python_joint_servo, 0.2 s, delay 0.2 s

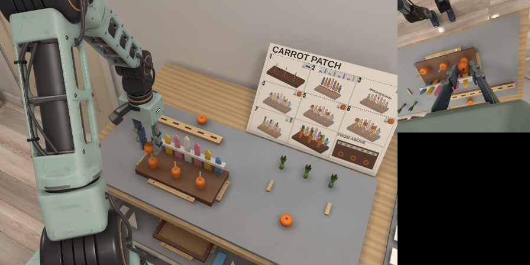R joints -39 34 -16 115 16 34 13, 425 191 140, -1 0 -100, 0 100 0, 33. Torso joints 440. Base. Camera -93 -262 912, 59 33 -73, 46 -89 -3
arm.servo_j([-0.677, 0.594, -0.272, 2.002, 0.271, 0.587, 0.225])
arm.gripper.move(0.033)
torso.move(0.440)
base.move(0.000, 0.000, 0.000)

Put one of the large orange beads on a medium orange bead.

arm.servo_j([-0.659, 0.649, -0.248, 1.994, 0.289, 0.540, 0.212])
arm.gripper.move(0.027)
